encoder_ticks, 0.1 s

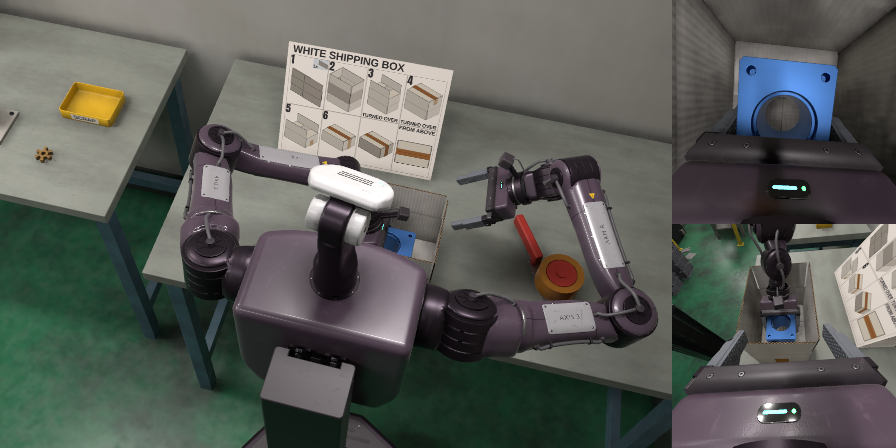R joints 62 69 -54 102 -72 40 36, 459 -187 286, -5 81 -58, 100 6 0, 110. L joints 80 23 -107 96 -47 -4 -110, 433 -51 56, 0 -40 -91, -100 -1 0, 100. Torso joints 820. Base. Camera -529 -125 1639, 53 11 -84, 25 -97 3
2752,2835,1434,3214,1224,2499,2459,110,2958,2304,833,3137,1511,2004,795,100,820,0,0,2048

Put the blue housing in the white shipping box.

2751,2835,1434,3215,1225,2498,2460,110,2959,2307,833,3140,1509,2007,794,85,820,0,0,2048
